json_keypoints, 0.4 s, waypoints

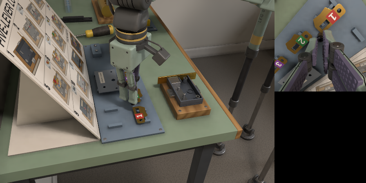R 861 48 55, 0 0 -100, 89 45 0, 8. Camera 1123 472 467, -43 -65 -63, -85 53 3
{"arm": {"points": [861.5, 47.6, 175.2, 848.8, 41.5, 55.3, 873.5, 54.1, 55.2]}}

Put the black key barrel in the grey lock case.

{"arm": {"points": [753.9, 71.9, 206.6, 744.7, 67.4, 86.6, 762.6, 76.5, 86.6]}}
